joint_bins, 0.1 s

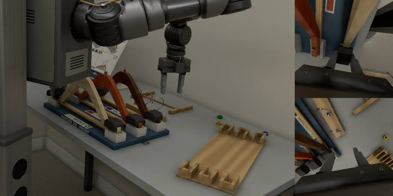R joints 120 54 -126 130 -71 6 -66, 401 -360 963, 0 0 -100, 74 -67 0, 58. L joints 103 -3 -116 137 -63 -9 -70, 299 68 893, 1 0 -100, -91 42 0, 37. Torso joints 733. Base. Camera -892 -789 1359, 88 36 -30, 40 -91 9

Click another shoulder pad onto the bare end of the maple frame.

128 128 128 128 128 128 128 134 128 128 128 128 128 128 128 0 128 128 128 128
